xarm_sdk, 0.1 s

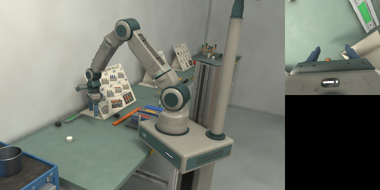R 276 -449 87, 0 0 -100, -8 -100 0, 84. Base. Camera 806 856 691, -52 -79 -33, -85 53 7
arm.set_servo_cartesian([275.7, -449.0, 86.8, -179.8, 0.0, -4.8])
arm.set_gripper_position(647)
base.move(0.0, 0.0, 0.0)

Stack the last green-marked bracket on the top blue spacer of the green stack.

arm.set_servo_cartesian([331.2, -463.4, 81.7, -179.8, 0.0, 4.7])
